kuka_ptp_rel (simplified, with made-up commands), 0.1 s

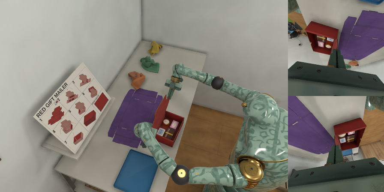R joints 89 25 -50 57 129 -114 -22, 662 -150 168, 1 57 -82, -100 3 1, 2. L joints 99 33 -75 63 139 -96 -28, 655 156 167, 4 -57 -82, 100 8 -1, 2. Torso joints 216. Base. Camera 347 818 1296, 32 -59 -74, -88 -47 0

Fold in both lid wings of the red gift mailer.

R: PTP_REL {A1 -1.09, A2 1.89, A3 -0.27, A4 4.60, A5 -2.32, A6 2.99, A7 4.43}
R: GRIP(0.3)
L: PTP_REL {A1 -0.03, A2 1.93, A3 -0.61, A4 4.23, A5 -2.90, A6 3.41, A7 4.41}
L: GRIP(0.2)
